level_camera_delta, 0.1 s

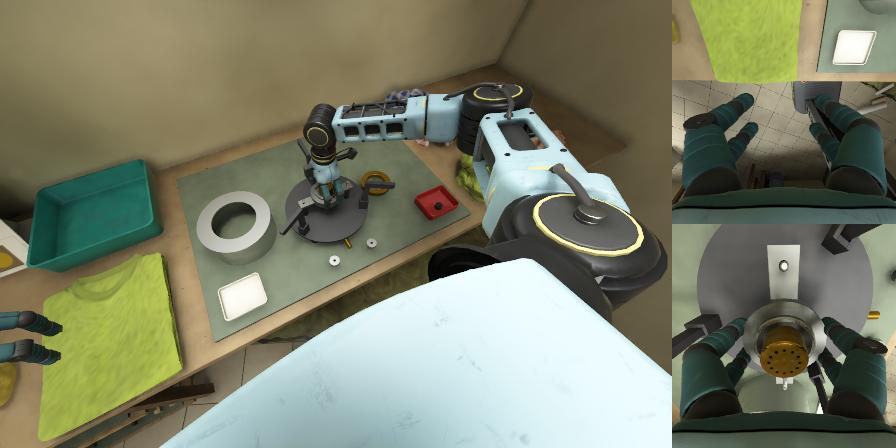R -29 555 440, 0 100 0, 46 0 -89, 72, tips 19 -44 131, 19 45 131, -19 44 132, -19 -44 132. L -407 351 11, 2 100 1, 89 -3 46, 62, tips 19 39 131, 19 -39 131, -19 -39 131, -19 39 131. Base. Head -34 59. Camera 664, 0 86 51, 100 0 0

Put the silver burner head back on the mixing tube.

R500501500500500500505t500497500i500503500m500503500r500497500 L500500500500500500501t500500500i500500500m500500500r500500500 B500500500
